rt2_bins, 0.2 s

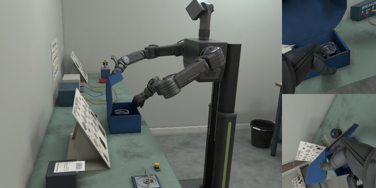R 586 -103 273, 15 99 2, 55 -7 -83, 28, tips 17 8 105, 13 61 105, 5 37 59, -8 33 53, -18 33 48. L 433 -59 96, 5 -37 -93, -99 -13 0, 22, tips 13 -15 105, 13 -63 105, 6 -37 62, -8 -34 56, -18 -33 50. Base. Camera 735 1652 655, -18 -95 -26, -98 18 2

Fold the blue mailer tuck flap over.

0 126 128 121 126 113 129 167 127 125 128 128 130 128 128 128 127 128 128 128 128 128 127 128 128 128 128 128 128 185 128 128 128 128 128 128 128 128 128 128 128 128 128 128 128 128 128 128
